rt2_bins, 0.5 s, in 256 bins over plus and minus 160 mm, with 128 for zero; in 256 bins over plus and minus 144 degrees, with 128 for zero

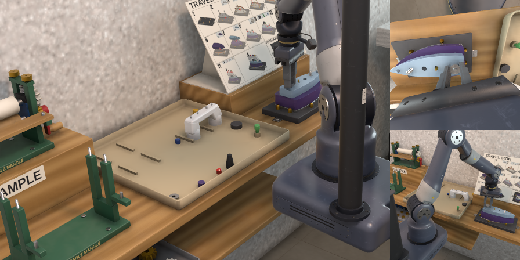R 422 -227 102, 0 0 -100, -27 96 0, 23. Base. Camera -758 1189 850, 68 -59 -44, -68 -73 -8

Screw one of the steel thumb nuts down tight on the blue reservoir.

0 128 128 129 128 128 122 168 128 128 128
